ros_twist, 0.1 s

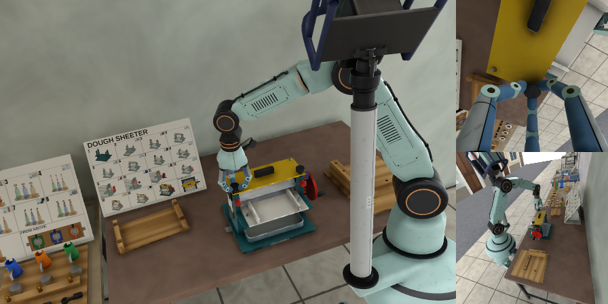R 268 424 230, 1 1 -100, -99 11 -1, 22, tips 0 -18 145, 17 10 146, -16 10 146. Base. Camera -596 655 978, 80 -21 -57, -31 -95 -10

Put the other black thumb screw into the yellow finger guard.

twist: {linear: {x: 0.000, y: 0.000, z: 0.000}, angular: {x: 0.05, y: 0.02, z: -1.98}}
gripper: {position: 0.023}
thumb: {thumb_x: 0.000, thumb_y: 0.000, thumb_z: 0.000}
index: {index_x: 0.000, index_y: 0.000, index_z: 0.000}
middle: {middle_x: 0.000, middle_y: 0.000, middle_z: 0.000}
cmd_vel: {linear: {x: 0.000, y: 0.000}, angular: {z: 0.00}}
